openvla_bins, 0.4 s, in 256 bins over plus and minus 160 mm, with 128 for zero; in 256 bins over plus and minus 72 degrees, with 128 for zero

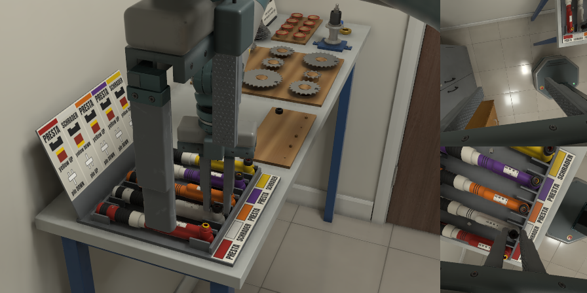R -5 103 1034, 0 85 53, 99 9 -13, 25. L -22 21 515, 0 85 53, 38 -49 79, 128. Base. Camera 1542, 1 -85 -53

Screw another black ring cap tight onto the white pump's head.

128 128 128 128 55 83 49 128 128 128 128 128 128 255 128 128 128
